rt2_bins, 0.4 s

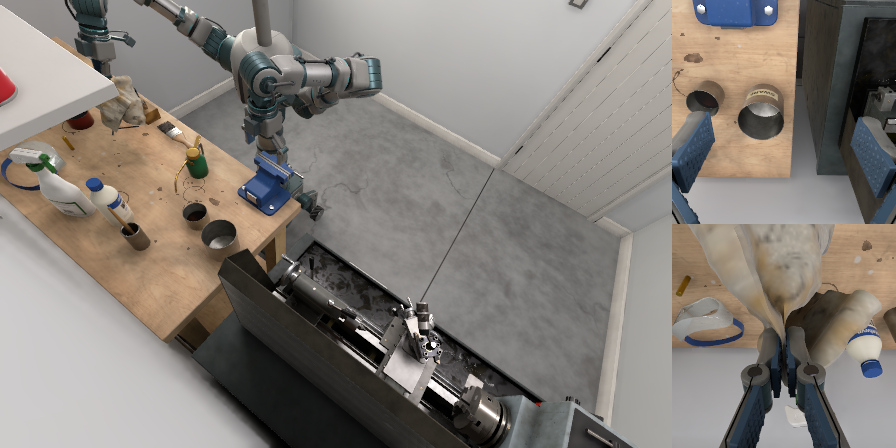R 507 -179 1183, 29 2 -96, -9 100 0, 2. L 410 378 1233, 0 0 -100, 0 100 0, 96. Base. Camera 825 805 1837, -50 -21 -84, -59 80 15

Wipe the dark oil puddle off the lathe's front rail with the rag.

0 128 128 128 128 128 128 255 128 128 128 128 128 128 0 118 207 128
